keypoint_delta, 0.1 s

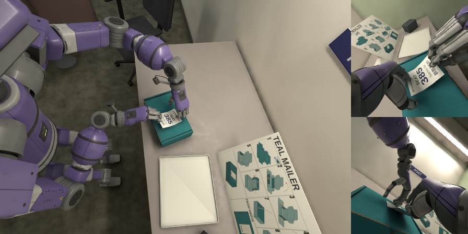R -25 682 309, 72 69 10, 68 -73 12, 3, tips 17 45 121, 19 65 127, 4 61 125, -11 59 121. L 61 714 366, -14 98 11, -54 -17 83, 51, tips 15 -15 124, 21 -83 125, 4 -80 125, -12 -79 122. Base. Camera 810, 8 91 41, 100 -9 0

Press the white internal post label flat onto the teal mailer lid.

R499496498491508498499502497t499493502i501500499m500500500r499501501 L500509500494496508498501501t500500500i500503500m499489502 B500500500
